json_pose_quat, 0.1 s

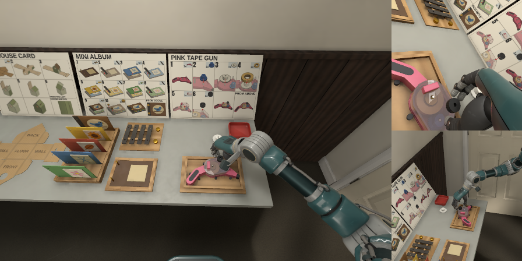R 480 -102 55, -1 0 -100, 81 59 -1, 35, tips 15 22 125, 24 71 125, 6 72 125, -10 40 66, -21 40 59. Base. Head 0 52. Camera 127 -4 685, 62 0 -79, 0 -100 0
{"arm": {"position": [0.480, -0.102, 0.055], "rotation": [0.006, -0.451, -0.892, 0.001], "gripper": 0.035, "thumb": [0.015, 0.022, 0.125], "index": [0.024, 0.071, 0.125], "middle": [0.006, 0.072, 0.125], "ring": [-0.010, 0.040, 0.066], "little": [-0.021, 0.040, 0.059]}, "base": [0.000, 0.000, 0.000], "head": [0.000, 0.906]}

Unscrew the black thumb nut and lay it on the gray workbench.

{"arm": {"position": [0.481, -0.100, 0.055], "rotation": [0.002, -0.658, -0.753, 0.001], "thumb": [0.015, 0.021, 0.125], "index": [0.024, 0.072, 0.125], "little": [-0.021, 0.039, 0.059]}}
